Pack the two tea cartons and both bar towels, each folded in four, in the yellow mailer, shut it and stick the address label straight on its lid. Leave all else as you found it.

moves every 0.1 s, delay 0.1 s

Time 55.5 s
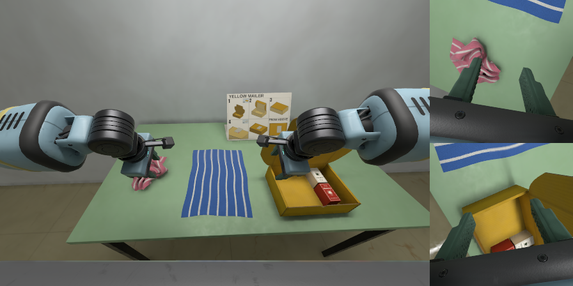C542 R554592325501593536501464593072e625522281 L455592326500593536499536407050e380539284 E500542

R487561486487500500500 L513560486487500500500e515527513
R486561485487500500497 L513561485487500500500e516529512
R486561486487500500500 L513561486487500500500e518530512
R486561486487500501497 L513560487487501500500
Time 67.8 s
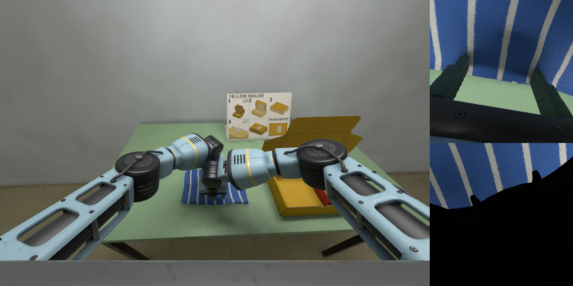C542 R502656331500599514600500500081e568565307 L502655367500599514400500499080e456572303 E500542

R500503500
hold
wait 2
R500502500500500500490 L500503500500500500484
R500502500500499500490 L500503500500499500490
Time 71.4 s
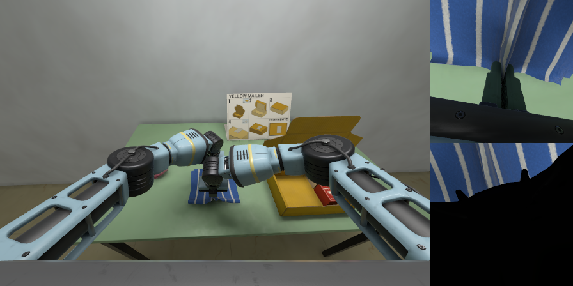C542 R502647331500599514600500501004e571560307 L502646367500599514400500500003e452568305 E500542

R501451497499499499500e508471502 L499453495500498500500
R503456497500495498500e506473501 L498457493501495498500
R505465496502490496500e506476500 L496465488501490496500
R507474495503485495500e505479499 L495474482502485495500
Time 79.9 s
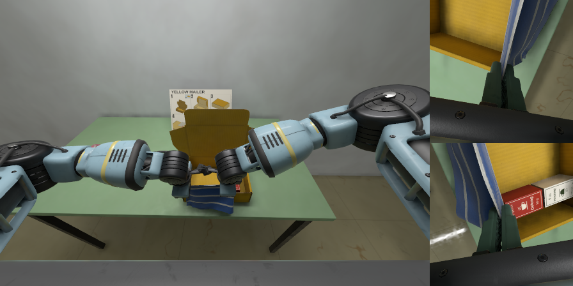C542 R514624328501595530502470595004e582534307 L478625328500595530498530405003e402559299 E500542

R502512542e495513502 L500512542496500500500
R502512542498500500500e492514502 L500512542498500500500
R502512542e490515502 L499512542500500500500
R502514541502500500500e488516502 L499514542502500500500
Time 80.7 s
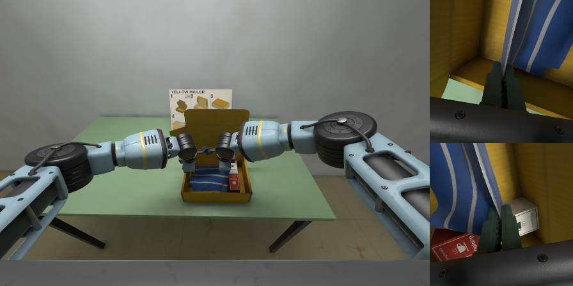C542 R514637360500596530502470595004e573548309 L479637360501595530498530405003e415564303 E500542

R502529515507500500500e490520498 L499529515507500501500
R502529510506500500522 L499528509506500501522
R502517506505500500500 L499517505504500500500
hold
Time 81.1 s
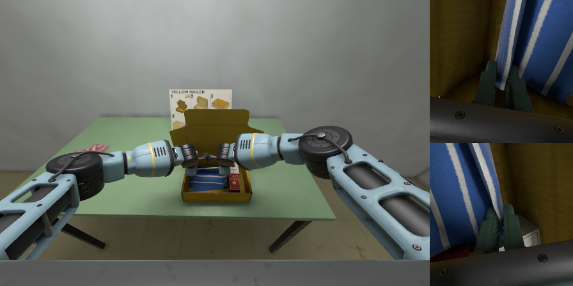C542 R515650367500592539501461592008e568557308 L479649367500592539498539408014e420571303 E500542

L500499501501500500500
R500500500 L500500500501500500500
R500500500501500500500 L500500500501500500500
R499497500 L500497500
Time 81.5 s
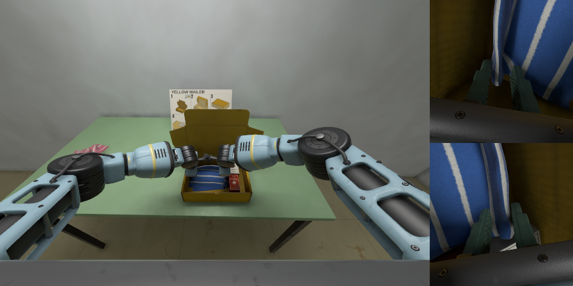C542 R515651368500591541501459591026e568558308 L479651368501591541498541409025e420572303 E500542

R500486500500500500500 L500486500
R500473498498500500500 L500473498498500500500
R500462494497500500500 L501462494497500500500e490477504
R500457488496500500540 L500457489496500500540e488473503
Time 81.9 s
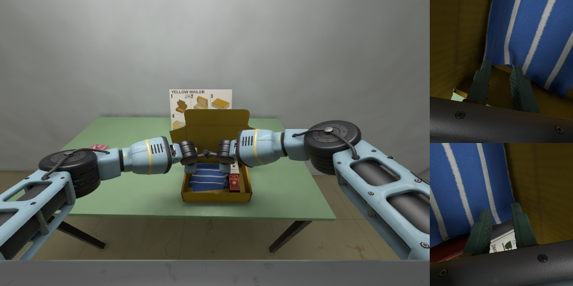C542 R515644367500591541501459591026e570554309 L478644368501591541498541409025e418569303 E500542

R503454485495500500540 L497455485495500500540
R509456483495500500540e520466497 L492456482495500500540
R522463477496500500531 L484463477496500500539
R534469473497500499500 L477468473497500500500
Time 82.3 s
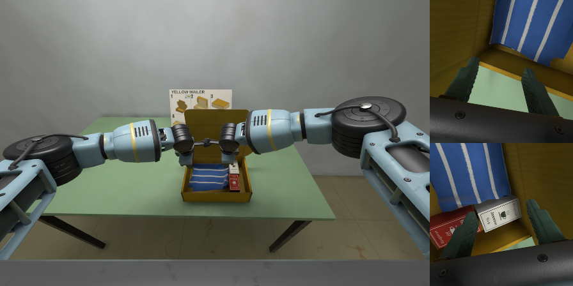C542 R516625361500594535501465594063e577540308 L477625362501594535498535406056e411558303 E500542

R542472470497500500500 L471472470497499500500
R546474469497500500500 L468474468497499500500
R548476468497500500500e551479474 L466475468497500500500
R548476468497500500500e549481470 L466475468497500500500
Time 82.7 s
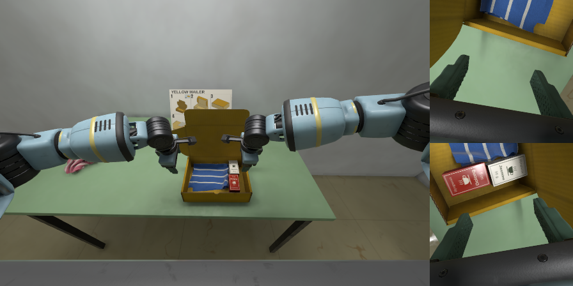C542 R536611347500595531501469595080e598529301 L463611347500595531499531405080e396551297 E500542

R548476468497500500500e549485465 L466476467497499500500
R549476468497500500500e547490461 L466476467497499500500
R549475469497499500500e546493456 L466475468
R545479470497499499500 L469477470498500501500
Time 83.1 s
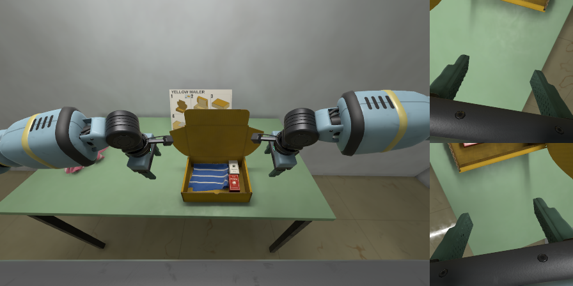C542 R556600333499596528501472596080e619522286 L448600333501596528500528404080e380546284 E500542

R528487481 L481486481498500501500
R510496494 L493496494
hold
hold
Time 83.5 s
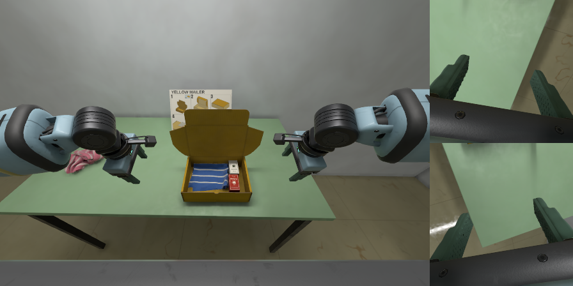C542 R566595327500596526500474596080e631522274 L441595327500596526499526404080e373543276 E500542

hold
hold
R501499499 L500499499
hold
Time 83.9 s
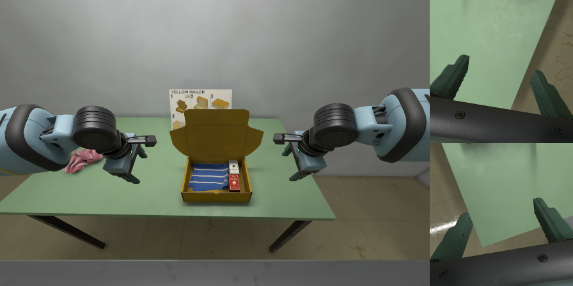C542 R566595327500597526500474597080e630522274 L441595327500597526499526403080e373543276 E500542

L499499500
hold
hold
hold
B500501503
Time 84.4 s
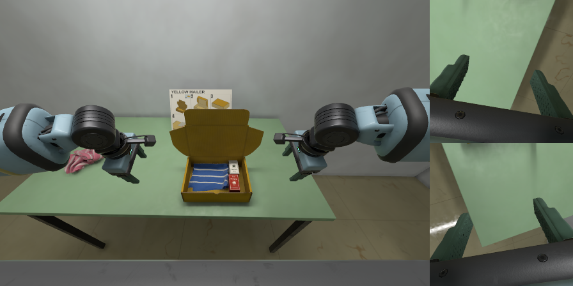C542 R566595326500597526500474597080e631522274 L441595327500597526499526403080e373543276 E500542

B501503511
L500500500 B503507524
B504510536
B504513547
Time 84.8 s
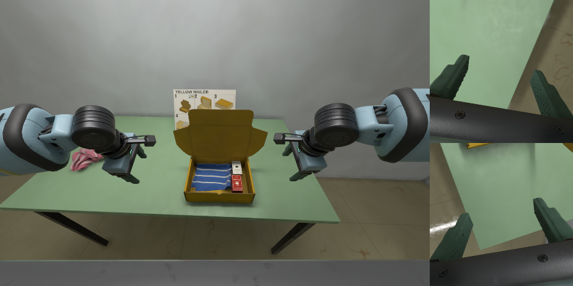C542 R566595327500597526500474597080e629522276 L441595327499597526499526403080e371543274 E500542

B505516557
B506518565
B506520570
B506521574
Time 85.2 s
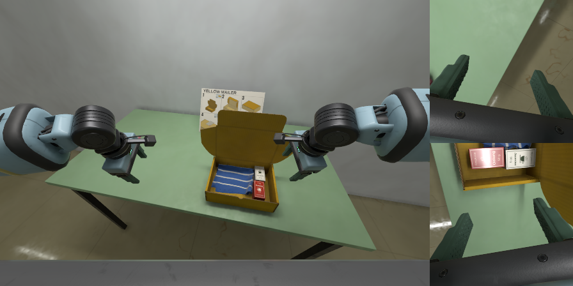C542 R566595326500597526500474597080e630522274 L441595327499597526499526403080e373543276 E500542

B507522576
B507521576
B506520572
B505519568
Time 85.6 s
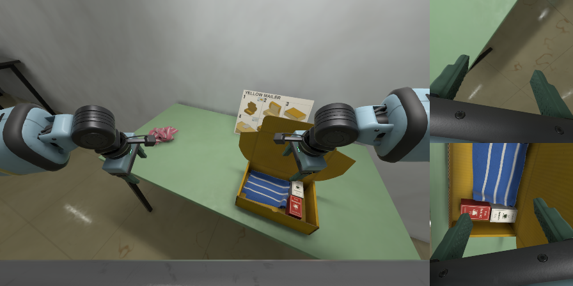C542 R566595326500597526500474597080e631522274 L441595327500597526499526403080e373543275 E500542

B505517561
B505515553
B504512543
B503508531
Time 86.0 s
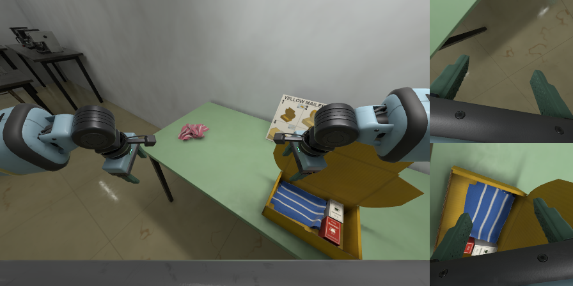C542 R566595326500597526500474597080e631522274 L441595327500597526499526403080e373543276 E500542

B502505519
hold
B505502500
B514504499
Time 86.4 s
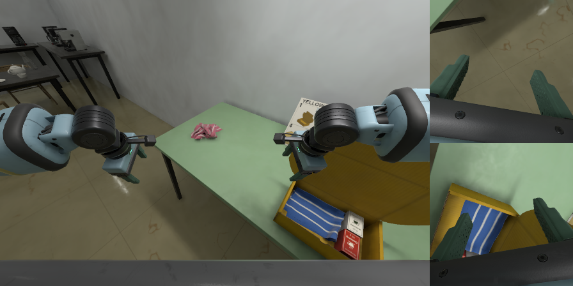C542 R566595326500597526500474597080e631522274 L441595327500597526499526403080e373543276 E500542

B524508500
B533511500
B542514500
B548516500
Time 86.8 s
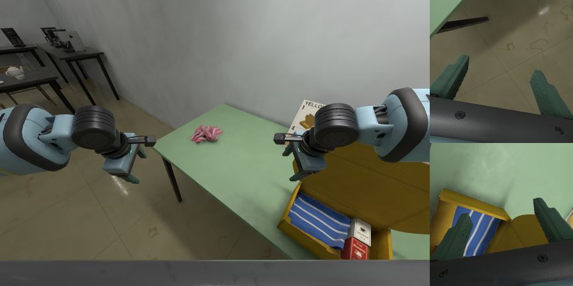C542 R566595327500596526500474596080e630522277 L441594327499596526499526404080e372543278 E500542

B554518500
B558519500
B562520500
B564521500
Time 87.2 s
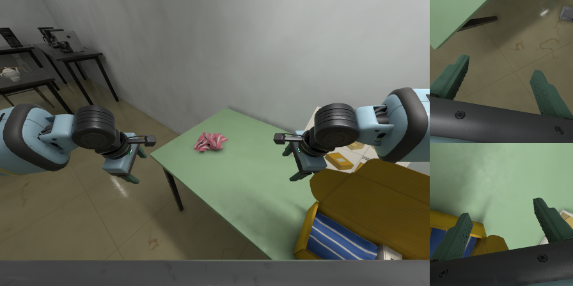C542 R566595327500596526500474596080e631522274 L441595327500597526499526403080e373543276 E500542

B565521500
B564521500
B561520500
B558519500
